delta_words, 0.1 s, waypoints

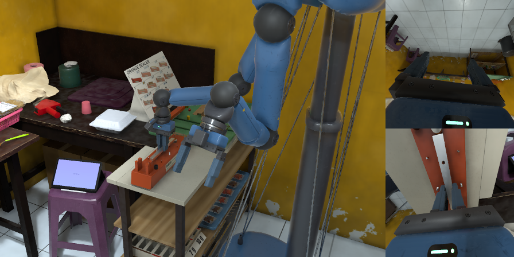R -112 840 1496, -1 100 1, -91 -1 41, 15. L 12 578 883, -35 82 -44, 78 0 -62, 94. Base. Camera 932, 1 45 89, 100 -2 0

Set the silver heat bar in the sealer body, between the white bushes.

R right 2 down 4 close 15 L left 1 tipright 1 B500501500
